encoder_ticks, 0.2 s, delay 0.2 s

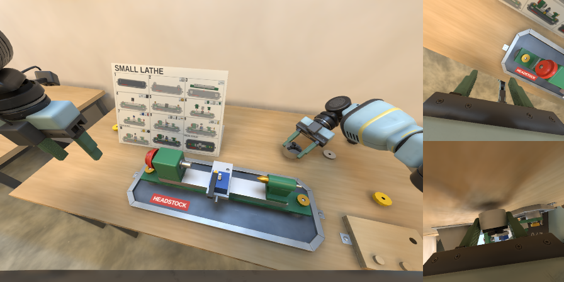R joints 106 42 -90 48 139 -102 65, 545 -305 32, -41 71 -58, -86 -51 -2, 54. L joints 139 65 -90 123 108 -101 -120, 397 297 192, 1 0 -100, 1 -100 0, 69. Torso joints 397. Base. Head 0 46. Camera 199 0 442, 69 0 -72, 0 -100 0
3253,2530,1024,2596,3626,888,2790,54,3631,2792,1026,3452,3278,898,685,69,397,0,0,2048,2048,2575

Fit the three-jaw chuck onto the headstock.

3303,2624,1057,2875,3613,1020,2725,44,3631,2793,1026,3452,3278,898,685,69,397,0,0,2048,2048,2575
